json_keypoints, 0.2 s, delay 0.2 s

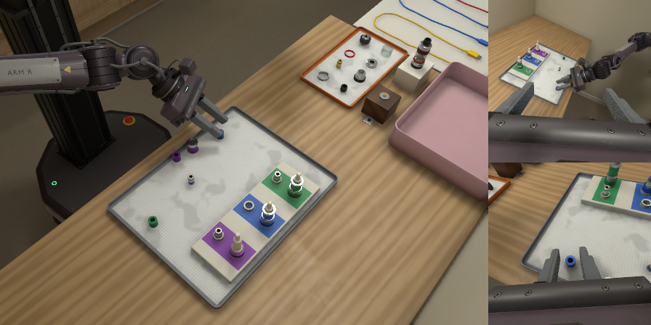R 556 -35 42, 72 27 -64, 36 -93 0, 30. L 535 185 316, 7 -89 -45, -96 -18 21, 110. Camera 952 -529 790, -32 49 -81, 81 59 4
{"right": {"points": [469.5, -68.4, 118.7, 547.0, -12.1, 42.2, 565.0, -58.9, 42.3]}, "left": {"points": [527.0, 292.0, 370.5, 472.6, 173.6, 330.0, 597.4, 197.0, 302.3]}}

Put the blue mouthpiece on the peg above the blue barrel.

{"right": {"points": [469.4, -68.9, 97.4, 546.9, -12.6, 21.0, 564.9, -59.4, 21.2]}, "left": {"points": [527.2, 291.9, 370.5, 472.8, 173.5, 329.8, 597.6, 197.0, 302.3]}}
